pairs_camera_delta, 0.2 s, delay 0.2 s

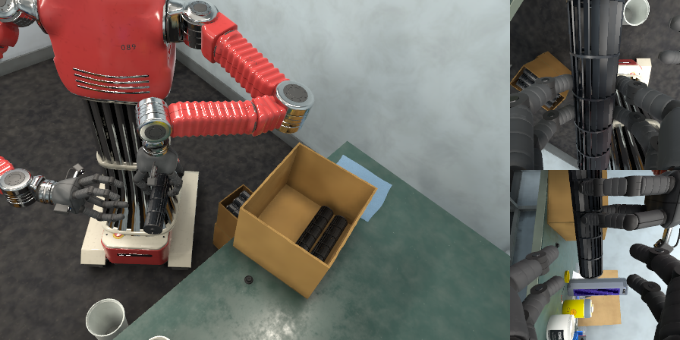R -338 76 916, 99 13 7, 14 -62 -78, 71, tips 18 -44 147, 18 43 147, -18 43 147, -18 -43 147. L -246 42 964, -14 62 77, -99 -9 -10, 38, tips 18 26 146, 18 -28 146, -18 -28 146, -18 26 146. Camera 959, 14 -62 -77

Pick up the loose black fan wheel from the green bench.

R: position x=+2 y=+1 z=+1 grip=+1 thumb thumb_x=+0 thumb_y=+0 thumb_z=+0 index index_x=+0 index_y=+1 index_z=+0 middle middle_x=+0 middle_y=+1 middle_z=+0 ring ring_x=+0 ring_y=-1 ring_z=+0 | L: position x=-9 y=-13 z=+4 rotation rx=+0.2 ry=+2.0 rz=+2.7 grip=-15 thumb thumb_x=+0 thumb_y=-29 thumb_z=-13 index index_x=+0 index_y=+43 index_z=-21 middle middle_x=+0 middle_y=+43 middle_z=-21 ring ring_x=+0 ring_y=-40 ring_z=-20
